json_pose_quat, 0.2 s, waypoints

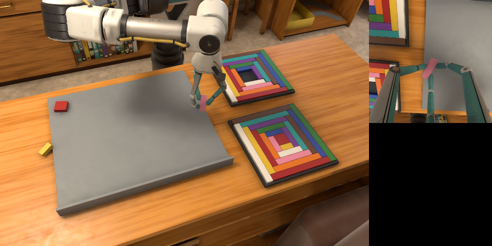R 549 -56 80, 0 0 -100, -44 -90 0, 26, tips 0 -18 201, 18 11 200, -17 11 199. Base. Camera 1136 -350 776, -58 24 -78, 33 94 4
{"arm": {"position": [0.549, -0.056, 0.080], "rotation": [0.000, 0.975, -0.224, 0.002], "gripper": 0.026, "thumb": [0.000, -0.018, 0.201], "index": [0.018, 0.011, 0.200], "middle": [-0.017, 0.011, 0.199]}, "base": [0.000, 0.000, 0.000]}

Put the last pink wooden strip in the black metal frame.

{"arm": {"position": [0.495, 0.044, 0.080], "rotation": [0.000, 0.992, -0.128, 0.000], "gripper": 0.012, "thumb": [0.000, -0.010, 0.199], "index": [0.017, 0.005, 0.199], "middle": [-0.015, 0.006, 0.199]}}
